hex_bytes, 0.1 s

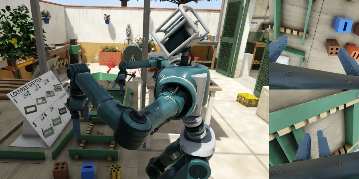R -81 487 1264, -2 83 -56, -2 -56 -83, 16. L -192 383 648, 0 100 0, -1 0 -100, 110. Base. Camera 569, 1 34 94, 100 -3 0

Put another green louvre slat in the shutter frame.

8369268918A8800801C42800800800800800800000800800800
